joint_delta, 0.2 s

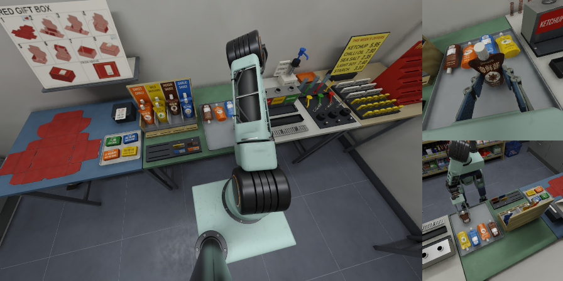R joints 7 65 -28 139 -30 -85 -166, 450 -158 67, 81 1 -59, 1 -100 0, 51. Torso joints 438. Base. Camera -15 121 758, 49 -10 -87, -20 -98 0

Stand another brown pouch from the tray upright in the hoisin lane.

R483515488498509487516499 B500500500
